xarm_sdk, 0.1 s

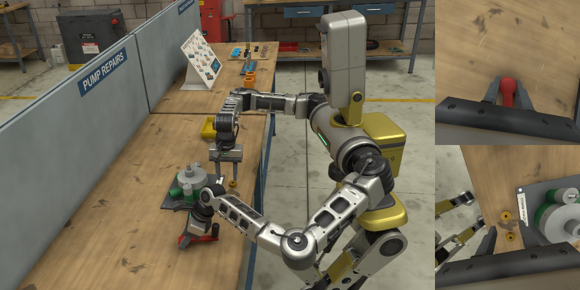R 427 -58 955, 4 3 -100, 96 -26 3, 46. L 598 135 866, 52 -5 -85, -15 -99 -3, 31. Base. Camera 517 1006 1725, -5 -86 -51, -99 11 -8
right.set_servo_cartesian([426.8, -57.9, 955.0, 178.4, -2.2, 74.8])
right.set_gripper_position(358)
left.set_servo_cartesian([598.2, 135.2, 866.4, -177.9, -31.7, -10.0])
left.set_gripper_position(238)
base.move(0.0, 0.0, 0.0)

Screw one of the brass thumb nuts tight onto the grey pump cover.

right.set_servo_cartesian([424.0, -57.6, 936.0, 179.3, -1.0, 81.3])
left.set_servo_cartesian([598.3, 135.3, 866.5, -177.9, -31.5, -10.0])
left.set_gripper_position(160)
base.move(0.1, 0.0, 0.0)
